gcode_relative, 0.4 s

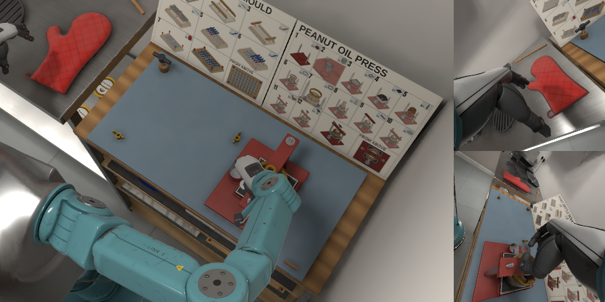R 313 -453 244, 1 0 -100, 68 74 1, 8, tips 17 30 107, 18 62 108, 7 45 63. L 415 281 192, 0 0 -100, -100 0 0, 96, tips 15 12 123, 21 -106 124, 4 -106 125. Base. Camera -57 -578 1387, 34 16 -92, 42 -91 -1

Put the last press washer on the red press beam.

T1 G91 G1 X-19.7 Y-15.4 Z-16.2 A-0.3 B-0.2 C2.4 S0.0
T1 M100 (thumb) -0.1 -1.5 1.1
